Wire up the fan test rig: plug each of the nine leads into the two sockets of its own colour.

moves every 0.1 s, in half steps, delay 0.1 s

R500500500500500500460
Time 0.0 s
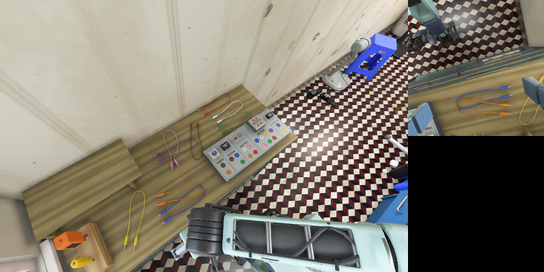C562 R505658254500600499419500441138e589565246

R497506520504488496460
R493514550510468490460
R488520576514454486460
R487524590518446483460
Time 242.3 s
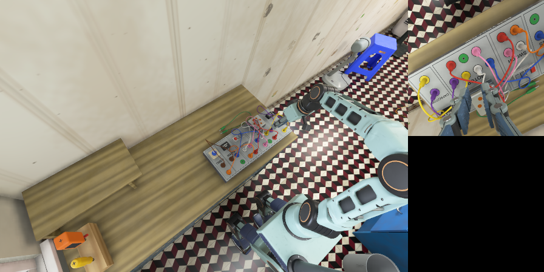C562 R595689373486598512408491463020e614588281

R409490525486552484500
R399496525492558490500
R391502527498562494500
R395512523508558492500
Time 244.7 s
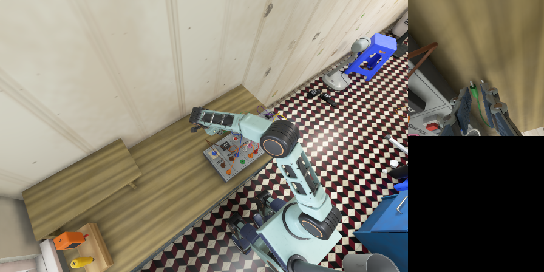C562 R529725382542587526448500585020e562622318

R496524496
R510514506
R518504511
R524500515
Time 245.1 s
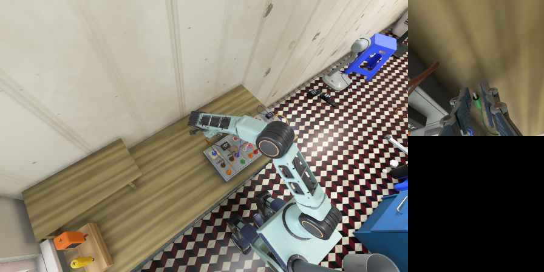C562 R528730381543587526449500586020e560624318

R526500515
R524500515
R524500513
R518504509
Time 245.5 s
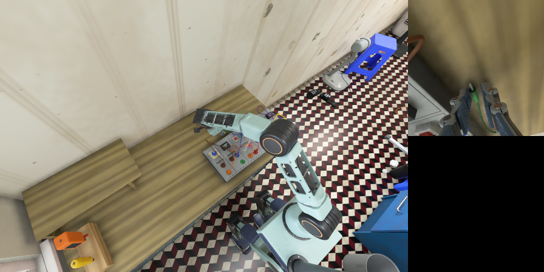C562 R533730384542587526448500586020e563623319

R506508504
R500510502
R500510500
hold
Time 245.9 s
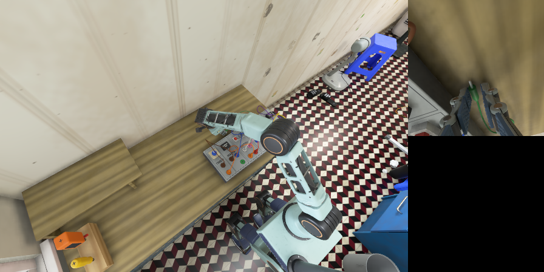C562 R535731385542587526448499586020e563623320

hold
R500508500498500500480
hold
hold
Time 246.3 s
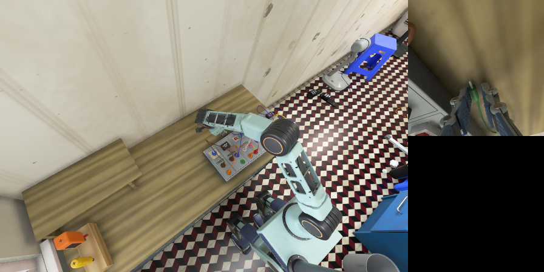C562 R535731385542587526448499586017e563623320

R502506500
hold
hold
R502504500
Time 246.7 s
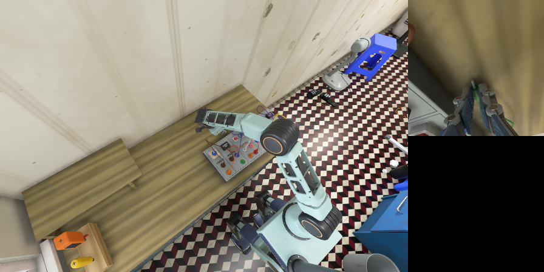C562 R535731385542587526448499586011e563623320

R498486500500502500500
R494464500500504500500
R476460503500508500500
R456474503500512500500
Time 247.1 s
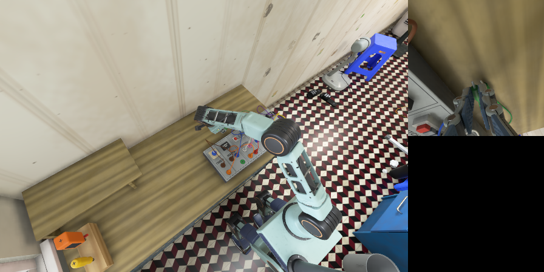C562 R534726386543587525450499587011e564622319

R440490508500512498500
R434500508500512500500e459564519
R446512508500512500500
R468524505502508500500
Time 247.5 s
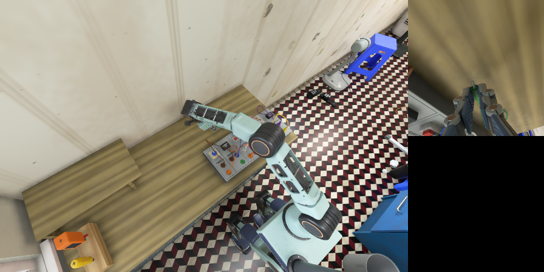C562 R521724387545587520459500591011e557632322

R484528502502504500500
R496524500
R500516500
R500506500500500502500
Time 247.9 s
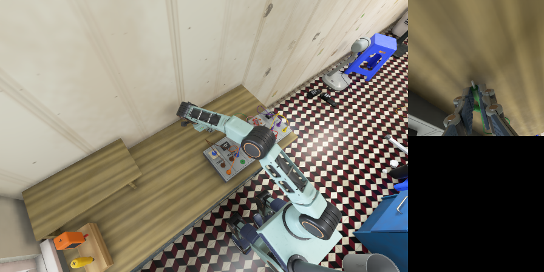C562 R518730387546587519462500592011e552640323

hold
hold
hold
R500500500500500500511
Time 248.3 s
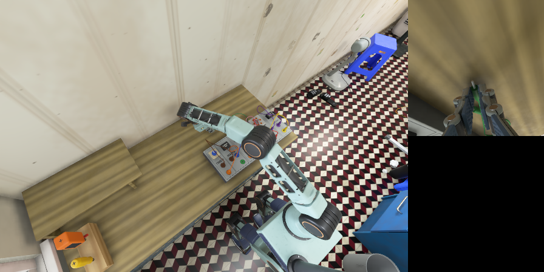C562 R518730387545587519462499592011e552640323

hold
hold
hold
hold
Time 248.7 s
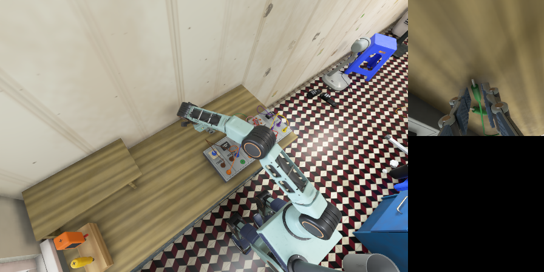C562 R518730387545587519462499592022e552640323

R500484500
R500464500
R500452500
R500452500
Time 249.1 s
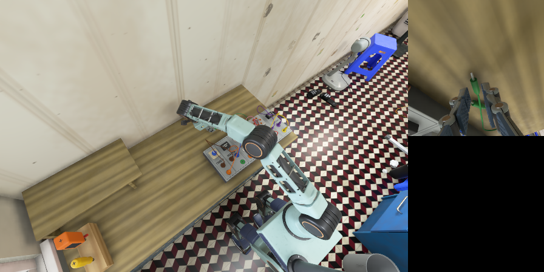C562 R518725387545587519462499592022e553638323

R502470500
hold
R500500500
hold
R502500500
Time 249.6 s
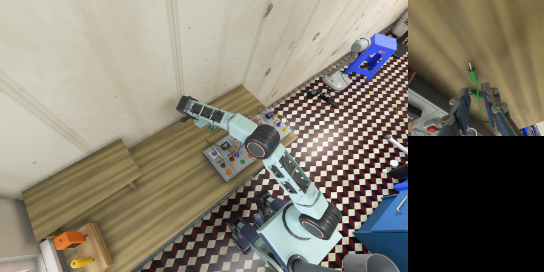C562 R518719387545587519462499592022e554635322

R514498506491500520500
R526494511481500547500
R536488513476500559500
R536490511474500563500e637438534
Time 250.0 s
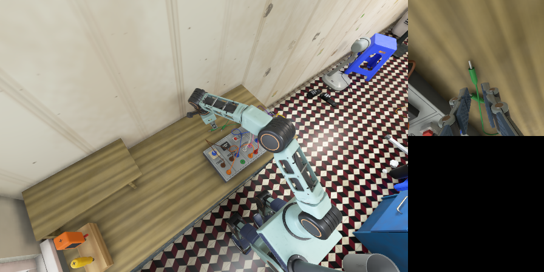C562 R522719389525596511462499592022e563627324

R532494511474500563500e637462536
R534496513474500563500e633482538
R534498513474500563500e631504542
R534502513474500563500
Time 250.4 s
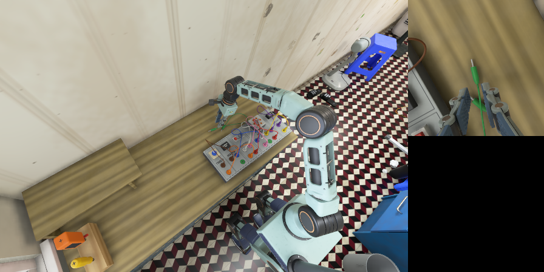C562 R528717391485599494462500593022e592618332

R534506513474500563500
R532508513476500561500
R528516513478500555500
R520522509483500542500
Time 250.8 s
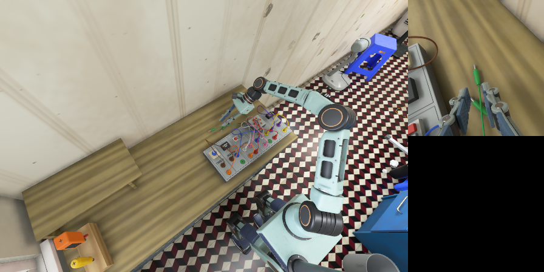C562 R537718395439576476463499593022e619627342

R512520504491500524500
R504506502496500508500
hold
hold
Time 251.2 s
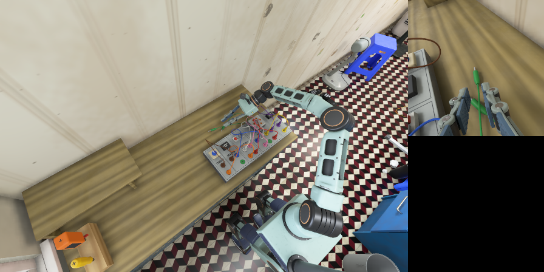C562 R539720396428564472463499593022e629638347

R482514491500502500497
R462524483
R451528481500502500500e486508506
R454528483500504498500e486510508
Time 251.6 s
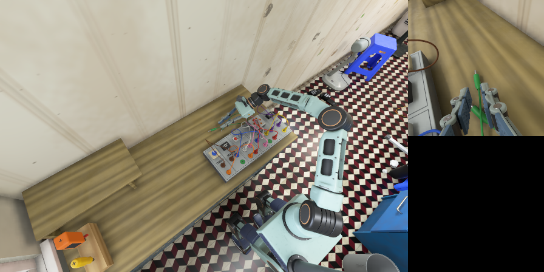C562 R535723394428564472463500593019e627639347

R462528485e488510506
R472528489502502500500e488510506
R482526493
R490520496
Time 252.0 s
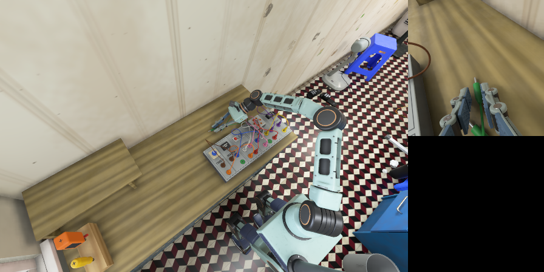C562 R526730390428564473465500594019e624641349

R494514500
hold
hold
R494514498500500500481
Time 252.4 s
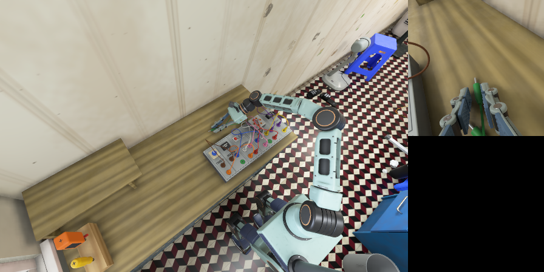C562 R526730390428564473465500594019e624642350

R494512498
R494512500
hold
hold
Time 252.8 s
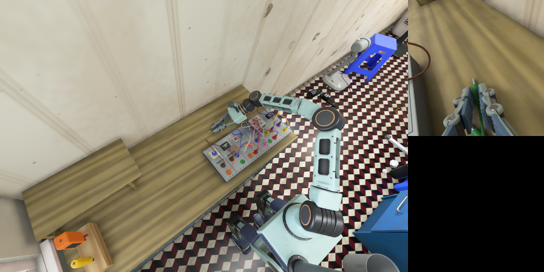C562 R525730390428563473465500594011e623642350

hold
R496492502504500498500
R496458502510498498500
R494414498520492493500
